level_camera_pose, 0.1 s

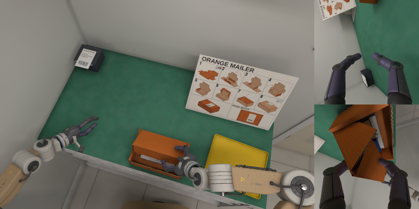R 58 950 201, -42 77 49, -70 8 -71, 58, tips 0 -37 146, 0 38 147. L -275 976 351, 64 43 64, -33 90 -29, 26, tips 0 22 146, 0 -21 147. Base. Camera 1896, 0 91 41, 100 0 0
R515737300458577549430508429058t500500500i500500500 L431744338564543564467590471026t500500500i500500500 B500500500

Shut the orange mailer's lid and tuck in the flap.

R514743297469574560431526432044t500500501i500497500 L423744345551541576474591468026
